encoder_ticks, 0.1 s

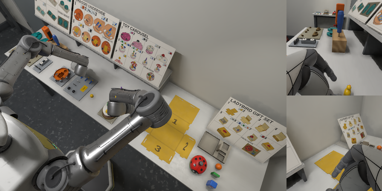R joints 106 46 -122 120 -134 77 7, 606 -197 1046, 54 23 -81, 43 -90 3, 15, tips 15 29 134, 16 73 136, 7 47 80, -11 44 71. L joints 74 48 -112 75 -132 74 6, 680 434 861, 59 17 -79, 27 -96 -1, 18, tips 15 -27 134, 17 -75 135, 7 -48 81, -11 -43 71. Torso joints 824. Base. Camera 201 -449 2015, 41 24 -88, 57 -82 4
3259,2567,665,3410,518,2927,2127,15,15,29,134,16,73,136,7,47,80,-11,44,71,2893,2592,776,2901,541,2886,2119,18,15,-27,134,17,-75,135,7,-48,81,-11,-43,71,824,0,0,2048

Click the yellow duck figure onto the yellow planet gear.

3258,2567,665,3410,518,2927,2127,14,15,28,134,16,72,136,7,47,80,-11,44,71,2881,2580,779,2865,541,2870,2104,18,15,-27,134,16,-75,135,7,-47,81,-11,-44,71,824,0,0,2048
